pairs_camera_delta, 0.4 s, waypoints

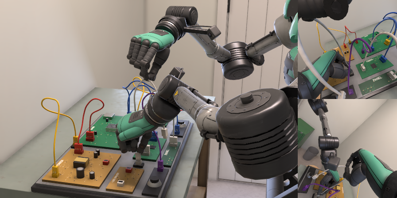R -12 -39 968, -35 94 -6, -37 -19 -91, 0, tips 18 38 107, 20 51 108, 6 44 67, -10 41 59, -22 41 54. L -28 118 1037, 7 77 64, 97 9 -21, 0, tips 16 -40 125, 17 -56 126, 6 -44 74, -10 -40 66, -21 -39 60. Base. Camera 514, 0 -95 -32

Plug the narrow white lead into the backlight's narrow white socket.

R: position x=+0 y=+0 z=+0 thumb thumb_x=+0 thumb_y=+4 thumb_z=-2 index index_x=+0 index_y=-4 index_z=-2 middle middle_x=+0 middle_y=+0 middle_z=+0 ring ring_x=+0 ring_y=+0 ring_z=+0 little little_x=+0 little_y=+0 little_z=+0 | L: position x=+1 y=+8 z=+1 rotation rx=+0.1 ry=+0.2 rz=-0.4 thumb thumb_x=-1 thumb_y=-4 thumb_z=-1 index index_x=+0 index_y=+5 index_z=-1 middle middle_x=+0 middle_y=+0 middle_z=+0 ring ring_x=+0 ring_y=+0 ring_z=+0 little little_x=+0 little_y=+0 little_z=+0 | base forward=+0 left=+0 turn_left=+0.0
